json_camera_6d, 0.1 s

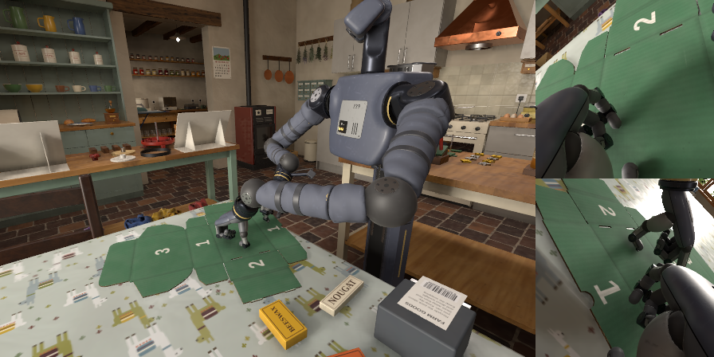R 18 145 934, -9 98 16, -55 9 -83, 34, tips 16 13 109, 15 80 110, 6 44 74, -10 40 66, -21 39 60. L -98 197 816, 0 95 30, 73 21 -65, 25, tips 16 -19 106, 16 -74 107, 6 -43 74, -10 -40 66, -21 -39 60. Base. Camera 433, -1 -95 -30
{"right": {"position": [0.018, 0.145, 0.934], "rotation": [0.833, 0.161, -0.530, -0.547, 0.088, -0.832], "gripper": 0.034, "thumb": [0.016, 0.013, 0.109], "index": [0.015, 0.080, 0.110], "middle": [0.006, 0.044, 0.074], "ring": [-0.010, 0.040, 0.066], "little": [-0.021, 0.039, 0.060]}, "left": {"position": [-0.098, 0.197, 0.816], "rotation": [0.686, -0.220, 0.693, 0.727, 0.210, -0.654], "gripper": 0.025, "thumb": [0.016, -0.019, 0.106], "index": [0.016, -0.074, 0.107], "middle": [0.006, -0.043, 0.074], "ring": [-0.010, -0.040, 0.066], "little": [-0.021, -0.039, 0.060]}, "base": [0.000, 0.000, 0.000]}

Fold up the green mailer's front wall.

{"right": {"position": [0.020, 0.150, 0.937], "rotation": [0.833, 0.157, -0.531, -0.547, 0.093, -0.832], "gripper": 0.033, "thumb": [0.014, 0.014, 0.109], "index": [0.015, 0.080, 0.110], "middle": [0.006, 0.044, 0.074], "ring": [-0.010, 0.040, 0.066], "little": [-0.021, 0.039, 0.059]}, "left": {"position": [-0.096, 0.216, 0.822], "rotation": [0.687, -0.230, 0.689, 0.726, 0.203, -0.657], "gripper": 0.029, "thumb": [0.017, -0.017, 0.108], "index": [0.015, -0.079, 0.110], "middle": [0.006, -0.043, 0.074], "ring": [-0.010, -0.040, 0.066], "little": [-0.021, -0.039, 0.060]}, "base": [0.000, 0.000, 0.000]}
